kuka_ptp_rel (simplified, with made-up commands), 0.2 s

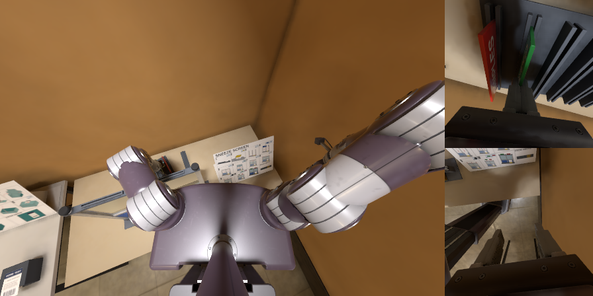R joints 53 -4 33 124 -2 33 105, 195 -373 1229, -7 6 -100, 39 -91 -9, 59. L joints 41 91 44 32 -15 -11 9, 401 465 799, 35 23 -91, -56 83 0, 4. Torso joints 973. Base. Head 0 62. Camera 6 0 1829, 47 0 -88, 0 -100 0

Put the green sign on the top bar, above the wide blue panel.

R: PTP_REL {A1 0.06, A2 0.01, A3 0.01, A4 0.00, A5 0.01, A6 -0.02, A7 -0.06}
L: PTP_REL {A1 0.10, A2 -2.96, A3 1.96, A4 1.46, A5 0.39, A6 -0.46, A7 -0.49}
L: GRIP(0.0)
